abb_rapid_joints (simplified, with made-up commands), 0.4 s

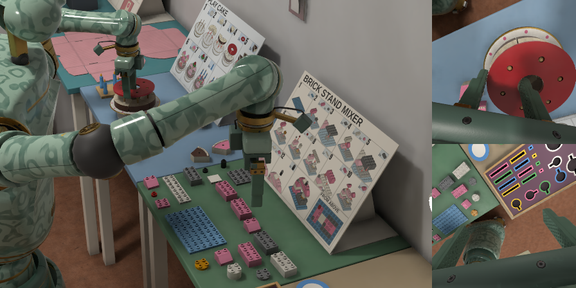R joints 135 41 -103 61 -125 137 149, 604 -356 339, 0 0 -100, 0 -100 0, 110. L joints 116 109 -102 123 122 -110 36, 331 498 106, 1 0 -100, 26 97 0, 48. Torso joints 196. Base. Camera 461 -1454 1081, 6 86 -51, 100 -6 1
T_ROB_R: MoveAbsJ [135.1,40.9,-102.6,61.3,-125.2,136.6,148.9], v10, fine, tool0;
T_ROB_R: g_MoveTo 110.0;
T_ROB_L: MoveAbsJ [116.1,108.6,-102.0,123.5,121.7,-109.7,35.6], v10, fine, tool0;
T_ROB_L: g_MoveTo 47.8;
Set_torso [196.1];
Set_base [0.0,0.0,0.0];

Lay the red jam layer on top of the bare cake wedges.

T_ROB_L: MoveAbsJ [115.8,108.5,-103.7,123.4,119.4,-107.2,34.6], v30, fine, tool0;
T_ROB_L: g_MoveTo 40.0;
Set_base [0.2,0.0,0.0];
